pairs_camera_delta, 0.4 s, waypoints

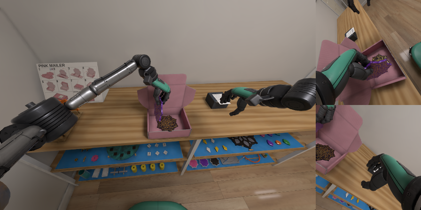R 312 9 471, -4 59 80, -18 -80 58, 52, tips 15 13 124, 21 80 125, 4 81 125, -13 81 122, -27 83 109. L 12 -12 542, -14 75 64, -97 0 -22, 1, tips 16 -38 124, 22 -53 126, 4 -53 125, -12 -54 122, -25 -53 108. Base. Head 0 37. Camera 547, 0 -74 -67

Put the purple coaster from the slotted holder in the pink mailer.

R: position x=+0 y=+1 z=+0 rotation rx=+0.0 ry=-0.1 rz=+0.0 thumb thumb_x=+0 thumb_y=+0 thumb_z=+0 middle middle_x=+0 middle_y=-1 middle_z=+1 little little_x=+0 little_y=-1 little_z=+0 | L: position x=+14 y=+50 z=+49 rotation rx=-0.4 ry=+2.1 rz=+6.9 grip=-1 thumb thumb_x=-1 thumb_y=-28 thumb_z=-13 index index_x=-3 index_y=+21 index_z=-10 middle middle_x=+1 middle_y=+9 middle_z=-5 ring ring_x=+0 ring_y=+1 ring_z=-1 little little_x=+1 little_y=+0 little_z=+0 | base forward=+0 left=+0 turn_left=+0.0 | head pan=+0.1 tilt=+0.0
